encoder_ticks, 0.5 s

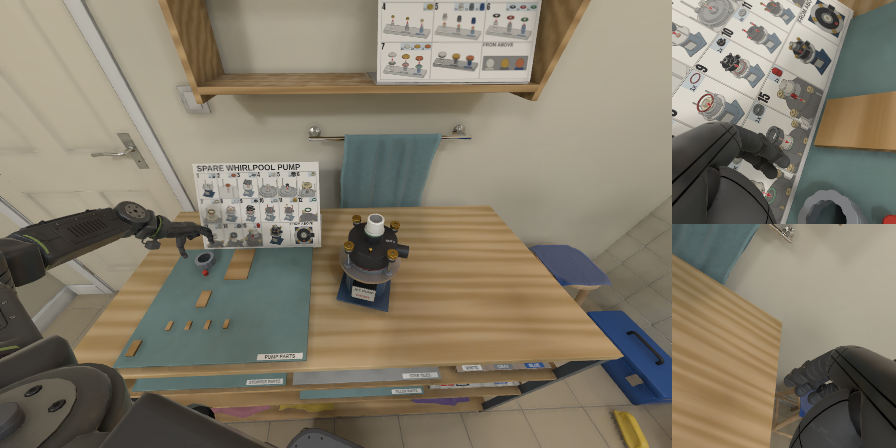R joints 27 104 -3 120 96 -72 29, 419 -383 383, 0 0 -100, 100 0 0, 81, tips 13 -10 103, 18 89 104, 3 90 105, -11 90 102, -24 88 86. L joints 69 85 -94 66 135 -43 -63, 452 588 86, 0 0 -100, -94 35 0, 70, tips 13 2 104, 20 -80 106, 5 -80 105, -8 -34 55, -18 -32 50. Torso joints 718. Base. Head 18 42. Camera 132 27 616, 71 23 -67, 31 -95 0
2356,3233,2012,3409,3141,1233,2383,81,13,-10,103,18,89,104,3,90,105,-11,90,102,-24,88,86,2835,3013,973,2800,3586,1564,1332,70,13,2,104,20,-80,106,5,-80,105,-8,-34,55,-18,-32,50,718,0,0,2048,2252,2525

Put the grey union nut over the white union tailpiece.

2354,3234,2013,3409,3141,1233,2383,81,13,-10,103,18,89,104,3,90,105,-11,90,102,-24,88,86,2808,2995,967,2779,3622,1587,1300,69,13,2,104,20,-80,105,5,-80,105,-9,-34,55,-18,-32,50,718,0,0,2048,2252,2525
